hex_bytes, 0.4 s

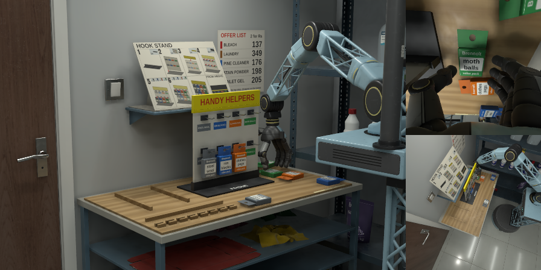R 319 593 2626, 4 100 -5, 78 0 63, 74, tips 0 -49 175, 30 48 178, 0 48 178, -30 48 178. Base. Camera 658, 0 17 98, 100 0 0

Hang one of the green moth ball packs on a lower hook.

8047EB9247EF8147E49838008578008007A68008007AA8008007AA800800800800
